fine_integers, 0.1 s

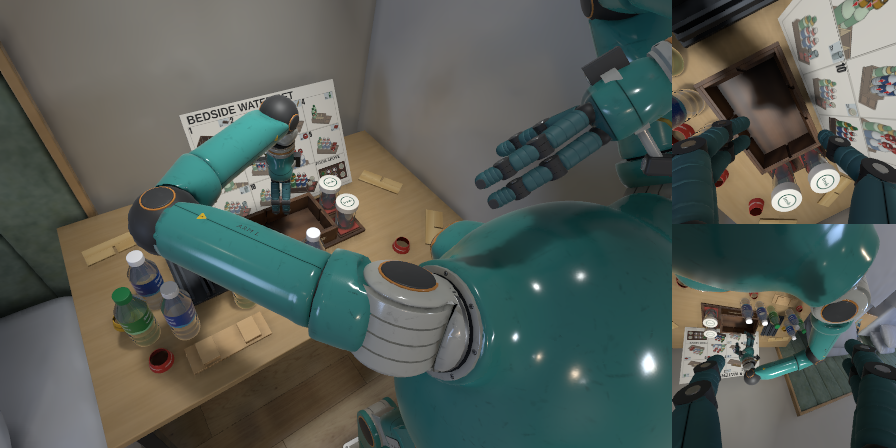R 107 92 525, 33 54 -78, -59 76 28, 126, tips 0 -75 146, 12 74 147, -12 74 147. L 512 225 149, 14 -4 -99, 93 -32 14, 75, tips 0 46 145, 12 -45 147, -12 -46 147. Base. Camera -110 411 775, 58 -32 -75, -39 -92 9
10710,9163,52476,-7219,24679,6178,12610,0,-7493,14557,1151,7373,14670,-1152,7373,14670,51150,22524,14927,24637,17531,1299,7459,0,4631,14548,1152,-4511,14693,-1151,-4566,14719,0,0,0

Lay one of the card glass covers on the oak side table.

10679,9163,52524,-7220,24675,6181,12610,0,-7487,14560,1152,7360,14675,-1152,7360,14675,50032,17021,15221,25718,16504,817,7595,0,4701,14546,1151,-4590,14690,-1152,-4651,14714,-13,14,-1
